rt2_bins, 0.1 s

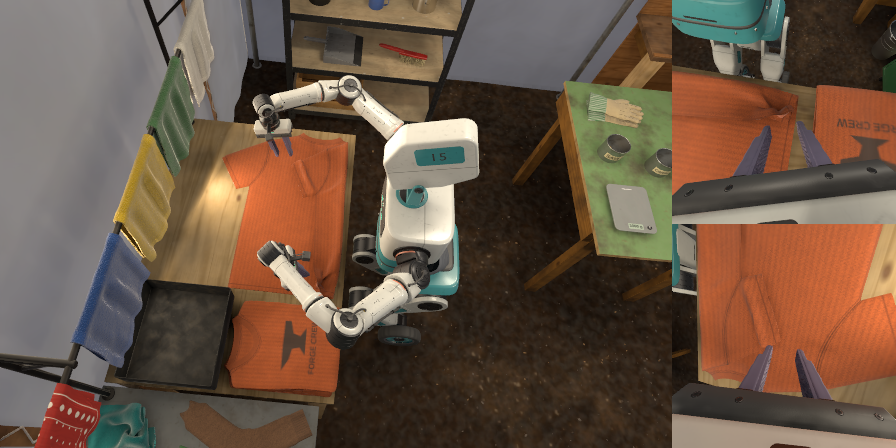R 524 -266 882, -21 0 -98, 98 1 -21, 43. L 372 245 879, -39 -4 -92, -30 95 8, 47. Base. Camera 306 747 2304, -1 -46 -89, -99 -9 6

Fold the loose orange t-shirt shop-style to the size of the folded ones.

0 128 128 128 128 128 128 170 126 128 128 132 123 139 158 128 128 128
